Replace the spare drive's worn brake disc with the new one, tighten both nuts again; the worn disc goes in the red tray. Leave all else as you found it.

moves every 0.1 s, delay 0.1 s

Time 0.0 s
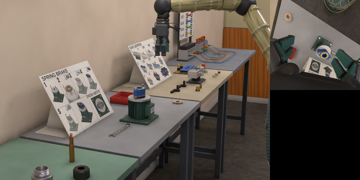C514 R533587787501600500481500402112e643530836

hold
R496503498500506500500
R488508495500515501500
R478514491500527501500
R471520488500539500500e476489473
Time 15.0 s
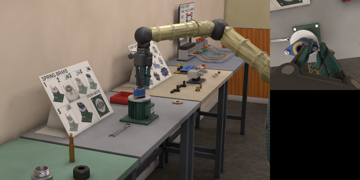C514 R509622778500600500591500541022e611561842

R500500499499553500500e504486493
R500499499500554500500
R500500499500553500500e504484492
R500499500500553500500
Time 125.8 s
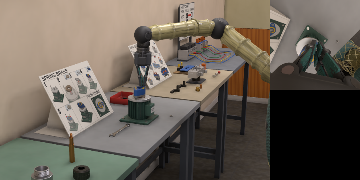C514 R509621778500600500593500462006e611560842

R500502500499553500500e505486494
R500502500500553500500e504487493
R500502500500552500500
R500502500500553501500e505484491
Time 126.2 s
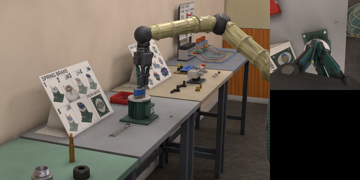C514 R509621778500600500547500412006e613554839

R500502500500554500500
R500502500500555500500e504482489
R500502500500554500500
R500502500499555500500e505481486
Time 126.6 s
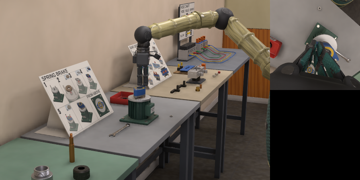C514 R509621778500600500458500409005e615546833

R500502500499555500500e505481485
R500502500500555500500e504480483
R500502500500555500500
R500502500500557500500e504478478
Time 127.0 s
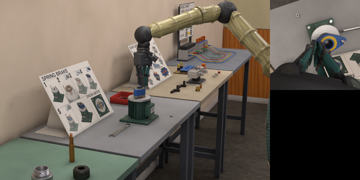C514 R509621778500600500404500471005e617536826

R500502500500552500500
R500501500500537500500e502486484
R500501500500522500516
R500501500500510500500
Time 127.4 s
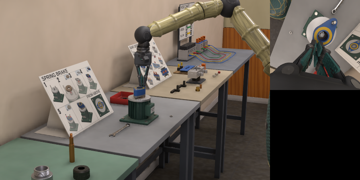C514 R509621778500600500402500519014e618530819

hold
hold
R500499499500494500500
R500500499500481500500
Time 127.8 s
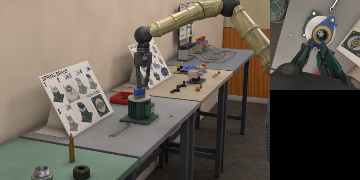C514 R509621778500600500401500513022e618530819

R500500500500466500500e498515517
R500500500500454500500
R500500500500447500500e496523523
R500500499500444500500
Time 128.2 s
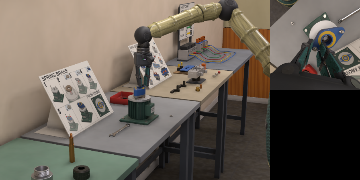C514 R509621778500600500416500445022e617538827

R500500500500444500500e496522520
R500500500500446500500e495522518
R500500500501447500500
R500500499501447500500e496519513
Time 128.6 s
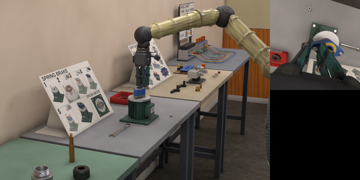C514 R509621778500600500484500401022e615546834

R500500498500447500500
R500500500500447500500e496519512
R500500500500447500500
R500500499500447500500e496517510
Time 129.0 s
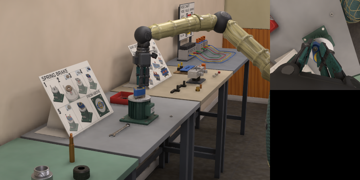C514 R509621778500600500552500415022e613555839

R500500499500447500500
R500501500501447500500e496516508
R500500499501447501500
R500500499500447500500e496515507
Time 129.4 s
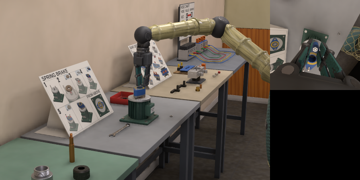C514 R509621778500600500599500488022e611561843

R501499499500447500500
R500500500500449500500e496514506
R500500500501449500500
R500500499501449500500e496513504
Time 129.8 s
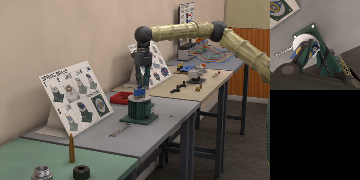C514 R509621778500600500584500554022e610567845

R500500498500449500500
R500500499500449500500e496513504
R500500500500450500500
R500500500500453500500e497511503
